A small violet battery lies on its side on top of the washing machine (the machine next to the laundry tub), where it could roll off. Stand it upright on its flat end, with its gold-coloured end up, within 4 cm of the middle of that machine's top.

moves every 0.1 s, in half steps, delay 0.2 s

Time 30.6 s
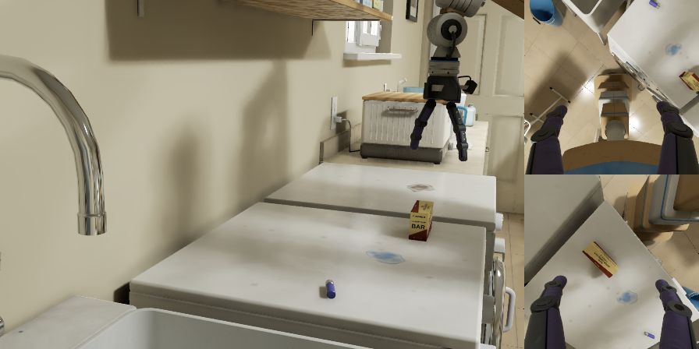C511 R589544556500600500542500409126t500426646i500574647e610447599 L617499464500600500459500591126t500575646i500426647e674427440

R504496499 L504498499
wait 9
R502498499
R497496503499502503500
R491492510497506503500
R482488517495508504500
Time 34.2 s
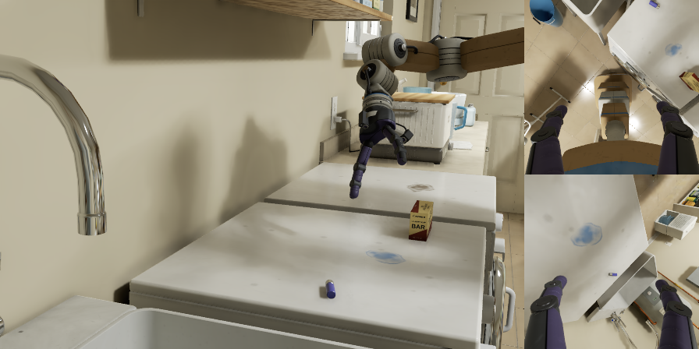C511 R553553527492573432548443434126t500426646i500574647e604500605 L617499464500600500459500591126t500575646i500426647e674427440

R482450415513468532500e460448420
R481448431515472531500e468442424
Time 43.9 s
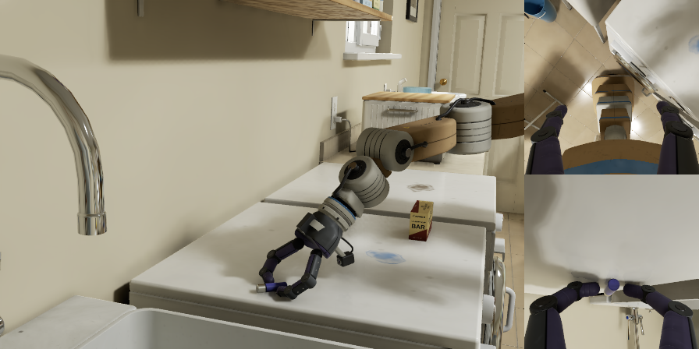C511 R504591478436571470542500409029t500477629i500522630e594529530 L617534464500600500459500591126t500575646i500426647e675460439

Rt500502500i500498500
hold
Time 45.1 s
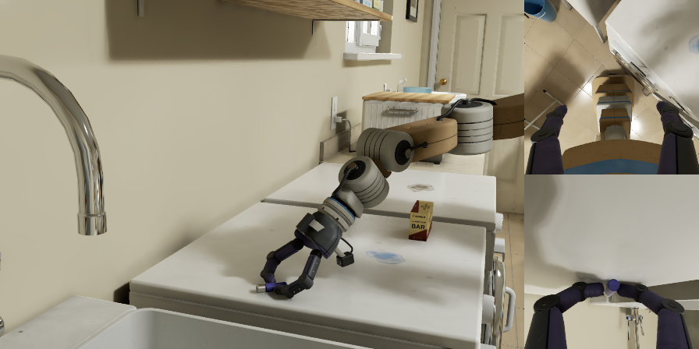C511 R504591478436571470542500409015t500482629i500514629e595529529 L617534463500600500459500591126t500575646i500426647e675460439

Rt500502500i500499500
Ri500499500
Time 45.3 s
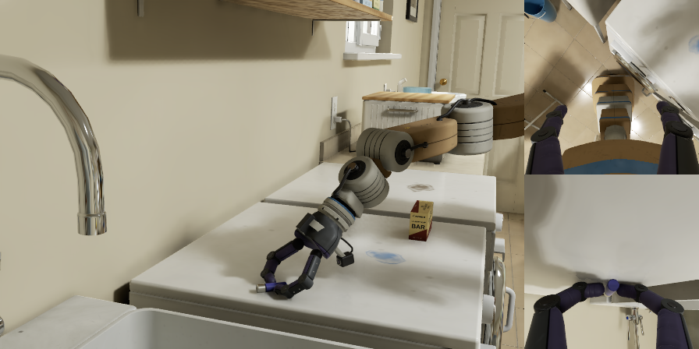C511 R504592478436571470542500409014t500483629i500514629e595529529 L617534463500600500459500591126t500575646i500426647e675460439

Ri500499500
Ri500498500
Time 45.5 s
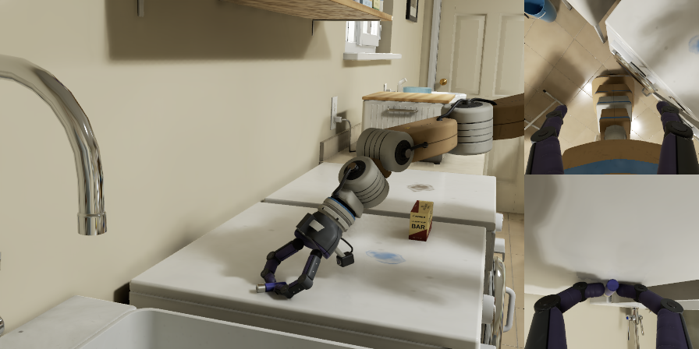C511 R504592478436571470542500409013t500483629i500513629e595529529 L617534463500600500459500591126t500575646i500426647e675460439

hold
hold
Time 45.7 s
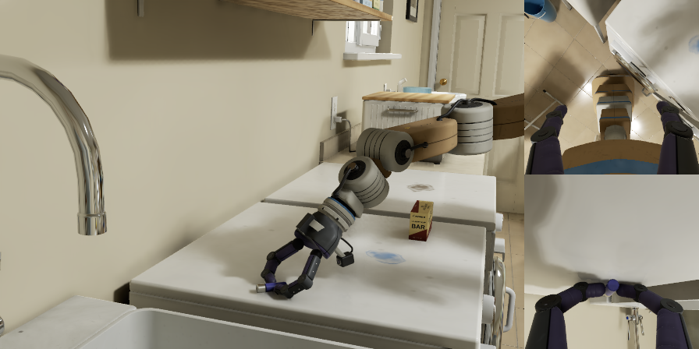C511 R504592478436571470542500409012t500484629i500513629e595529529 L617534463500600500459500591126t500575646i500426647e675460439

Rt500502500
hold
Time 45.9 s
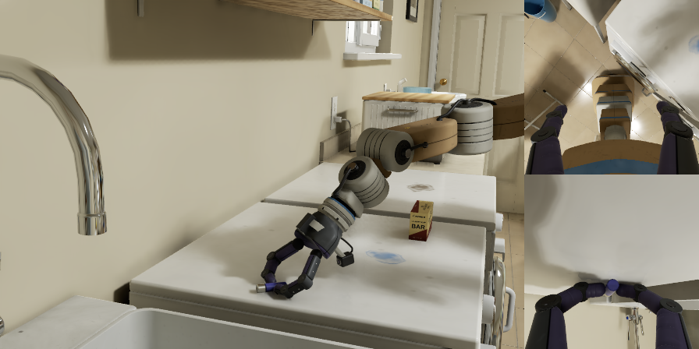C511 R504591478436571470542500409012t500484629i500513630e595529529 L617534463500600500459500591126t500575646i500426647e675460439

hold
R509490503i500498499
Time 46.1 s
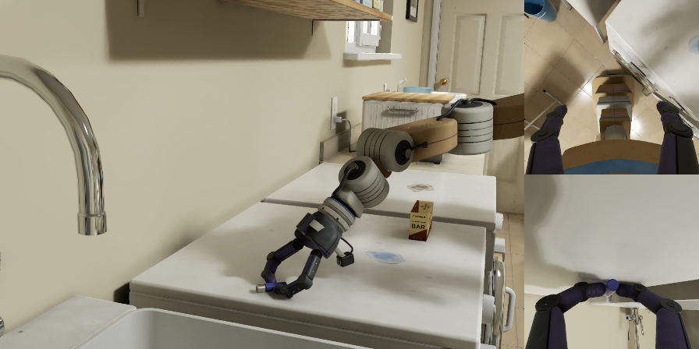C511 R504591478436571470542500409011t500485629i500513630e595529529 L617534463500600500459500591126t500575646i500426647e675460439

R510484505
R511478509
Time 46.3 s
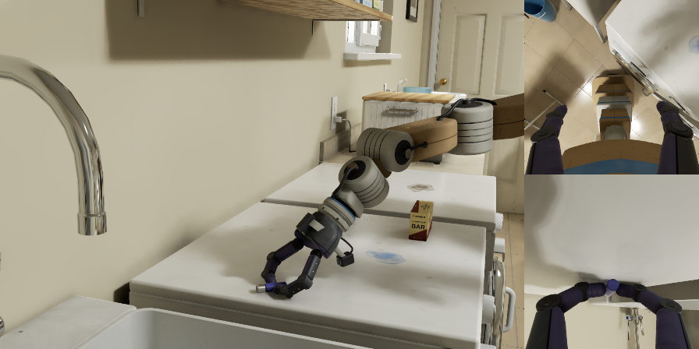C511 R504591478436571470542500409011t500485629i500513630e595529529 L617534463500600500459500591126t500575646i500426647e675460439

R515476512
R518476515
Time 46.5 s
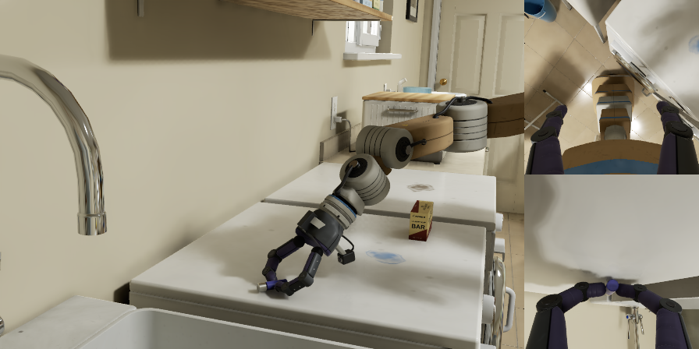C511 R504590478436571470542500409011t500485629i500513630e593529532 L617534463500600500459500591126t500575646i500426647e675460439

R518482515
R514488510
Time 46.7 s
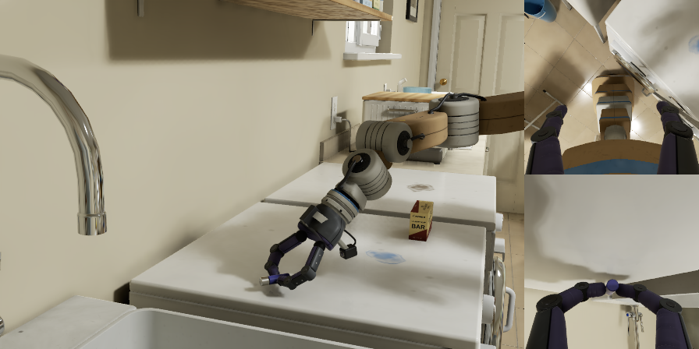C511 R505588480436571470542500409011t500485629i500513630e591528537 L617534463500600500459500591126t500575646i500426647e675460439

R508494504
hold
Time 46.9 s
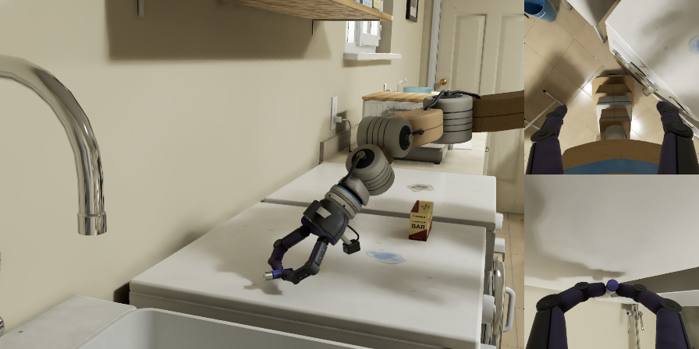C511 R507586481436571470542500409011t500485629i500513630e589527542 L617534464500600500459500591126t500575646i500426647e675460439

hold
hold
